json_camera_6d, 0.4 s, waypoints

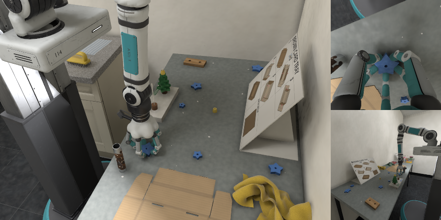R -70 137 1025, 7 77 63, 100 -6 -3, 41, tips 0 -27 147, 27 -9 147, 17 23 147, -17 24 146, -27 -9 147. Base. Camera 1568, -7 -77 -64
{"arm": {"position": [-0.070, 0.137, 1.025], "rotation": [-0.012, -0.636, 0.772, 0.998, -0.060, -0.034], "gripper": 0.041, "thumb": [0.000, -0.027, 0.147], "index": [0.027, -0.009, 0.147], "middle": [0.017, 0.023, 0.147], "ring": [-0.017, 0.024, 0.146], "little": [-0.027, -0.009, 0.147]}, "base": [0.000, 0.000, 0.000]}

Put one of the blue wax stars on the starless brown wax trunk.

{"arm": {"position": [-0.072, 0.105, 1.008], "rotation": [-0.066, -0.631, 0.773, 0.996, -0.093, 0.009], "gripper": 0.025, "thumb": [0.000, -0.022, 0.144], "index": [0.021, -0.007, 0.144], "middle": [0.013, 0.018, 0.144], "ring": [-0.013, 0.019, 0.144], "little": [-0.020, -0.006, 0.144]}, "base": [0.000, 0.000, 0.000]}
